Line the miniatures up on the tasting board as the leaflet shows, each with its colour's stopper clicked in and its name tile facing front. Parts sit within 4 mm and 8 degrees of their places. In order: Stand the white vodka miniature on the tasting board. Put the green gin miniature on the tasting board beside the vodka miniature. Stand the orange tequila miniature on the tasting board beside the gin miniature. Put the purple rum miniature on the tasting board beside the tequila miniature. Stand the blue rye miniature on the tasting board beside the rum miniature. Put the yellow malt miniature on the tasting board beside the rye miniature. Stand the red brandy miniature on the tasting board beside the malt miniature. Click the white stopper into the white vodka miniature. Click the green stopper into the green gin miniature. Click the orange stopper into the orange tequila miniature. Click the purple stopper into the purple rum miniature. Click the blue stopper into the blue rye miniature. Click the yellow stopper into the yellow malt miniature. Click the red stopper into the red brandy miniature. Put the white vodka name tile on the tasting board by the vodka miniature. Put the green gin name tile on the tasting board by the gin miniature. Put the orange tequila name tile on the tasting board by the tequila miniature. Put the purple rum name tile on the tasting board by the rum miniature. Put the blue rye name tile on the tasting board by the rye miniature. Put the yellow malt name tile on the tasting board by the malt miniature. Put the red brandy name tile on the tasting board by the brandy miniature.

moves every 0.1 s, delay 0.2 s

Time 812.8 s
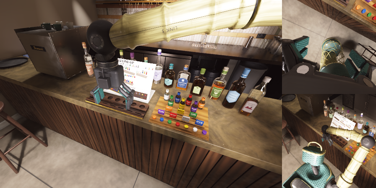C536 R474575340501600500597499474112e590494313 E515536

hold
B500500506
B500500521
R499500500 B500500538
B500500547
R497500500 B500500545
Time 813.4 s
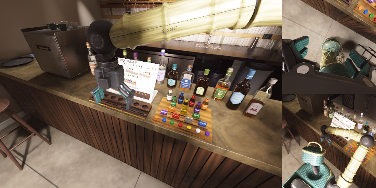C536 R474575340501600500597499474112e589494314 E515536

B500500533
R501499499 B501500517
B505500514
B511500527
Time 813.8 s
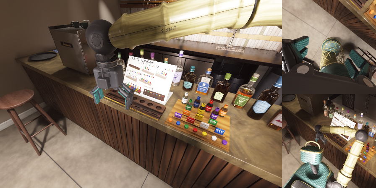C536 R474575340501600500597499474112e590494313 E515536

B518501544
B523501557
B526501562
B526501562
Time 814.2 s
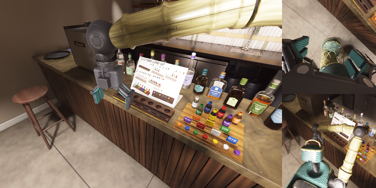C536 R474575340501600500597499474112e590494313 E515536

R500500499 B524501557
B519501545
B512500528
hold
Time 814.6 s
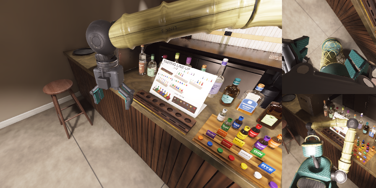C536 R474575340501600499597499474112e590494311 E515536

R502498497
hold
hold
hold
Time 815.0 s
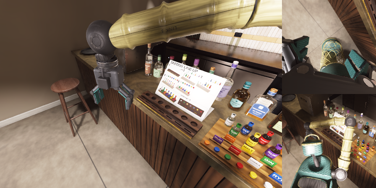C536 R474575340501600500597499474112e589494314 E515536

hold
hold
hold
hold
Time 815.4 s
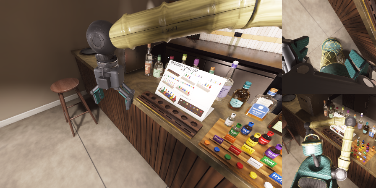C536 R474575340501600500597499474112e590494314 E515536

R500500500
E495500
E474500
E443500
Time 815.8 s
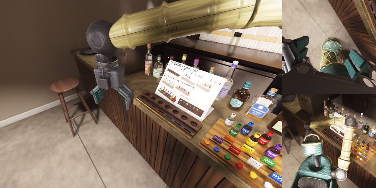C536 R474575340501600500597499475112e589494314 E515536

E413500
E399500
E407500
E434500
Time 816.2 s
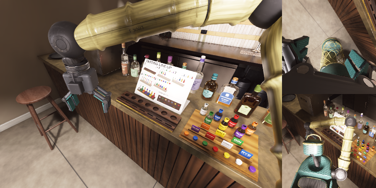C536 R443575327501600500600499504112e560494336 E498536

hold
hold
hold
hold
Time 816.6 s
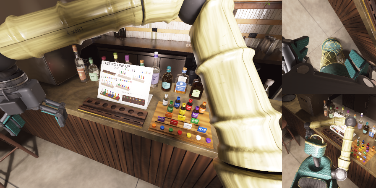C536 R422575312501600500596499527112e535494347 E485536

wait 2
R506502505500501500460
R513505513500502500460
R525509524500504500460
R534512532500505500462
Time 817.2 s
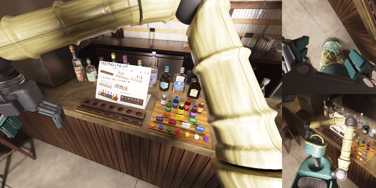C536 R424576314501600500597499526094e538495349 E484536

R538513535500505500500
R538513536500505500500
R538513536500506500500e544510506
R539514536500506499500
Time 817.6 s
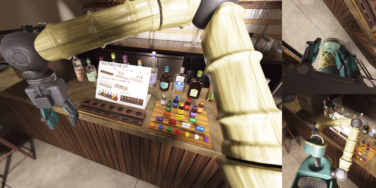C536 R437580326500600500598500519056e555500353 E484536

R538513536501506499500
R538514536501506500500
R538514537500506500500
R539513537500505500500
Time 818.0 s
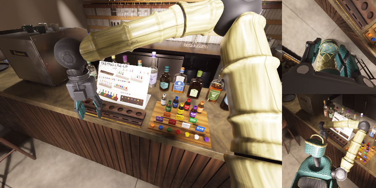C536 R454586342501600500599499510056e574506355 E484536

R539513536501505499500
R538514536501506499500
R538513536500506499500
R538513536500506500500
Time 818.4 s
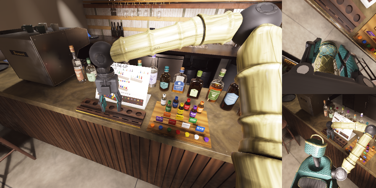C536 R473593360500600500600500501056e591513355 E484536

R539514537501506500500
R538514536501506499500
R538513536501506499500
R537513536500505500500
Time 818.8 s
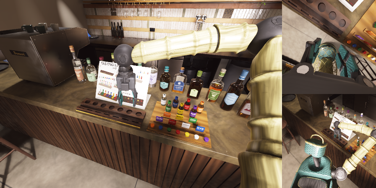C536 R487599374500600500600500493056e606521353 E484536

R538513537500505500500
R539513536501506499500
R539513536501506499500
R538513536501506499500
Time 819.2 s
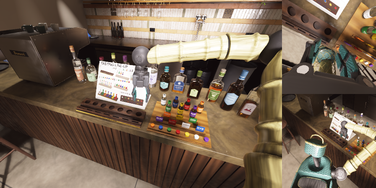C536 R506605391500600499599500484056e617528349 E484536

R538514536500506500500
R538513537501506500500
R537513536501506500500
R536512534501505499500
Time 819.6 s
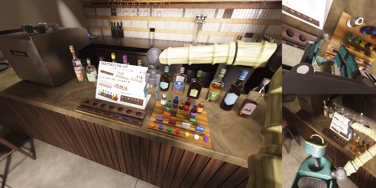C536 R521610405500600499597500477056e626535347 E484536

R533512531501505499500
R528511527501504500500
R519511520501503500500
R512512512
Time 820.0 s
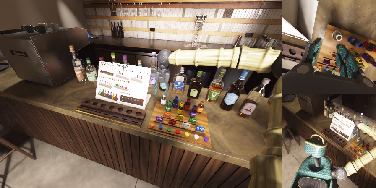C536 R537617421500600499595500469056e630539345 E484536

R505511505
R501508501
R499504500
hold
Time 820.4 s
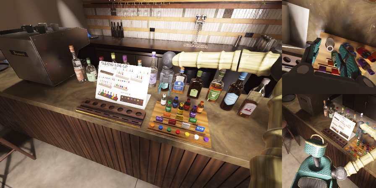C536 R541621424500600500595500467056e630541346 E484536

hold
R499499499
hold
hold
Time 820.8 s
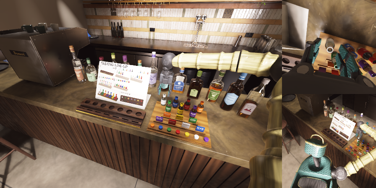C536 R541622424500600500595500467056e630541346 E484536

hold
hold
hold
R499499499
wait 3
R499491500499500499500
R499485499
R500489497
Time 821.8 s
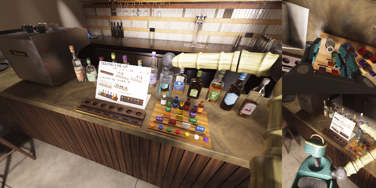C536 R541621424500600500595500467056e630541346 E484536

R502498495499499499500
R502504497
R500507499
hold
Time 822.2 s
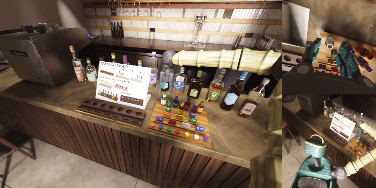C536 R541618423501600499595498468056e630540346 E484536

hold
hold
R500507500
R500515500500501500500
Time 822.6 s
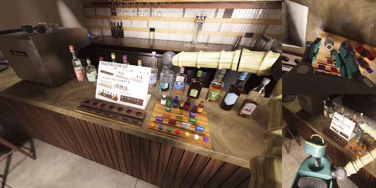C536 R541620423501600499595498468056e630540346 E484536

R499525500
R499531500
R499530499
R500524499e501512503
